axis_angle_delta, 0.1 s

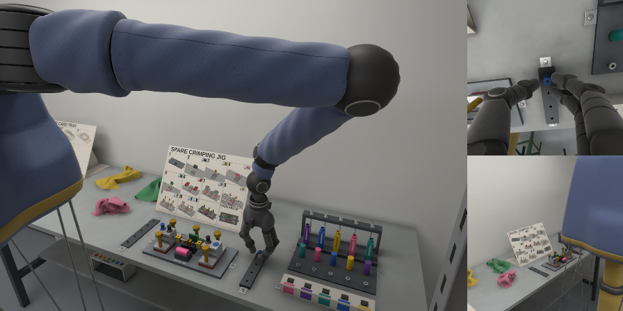R 512 -490 843, 0 0 -100, -18 -98 0, 19, tips 0 -21 176, 15 20 178, -15 20 178. Base. Camera -276 -783 1543, 83 40 -38, 42 -91 -3

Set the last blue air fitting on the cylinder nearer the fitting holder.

position: 0.0 0.0 0.0; gripper: 1.8; thumb: 0.0 0.2 0.0; index: 0.0 -0.2 0.0; middle: 0.0 -0.1 0.0
base: 0.0 0.0 0.0
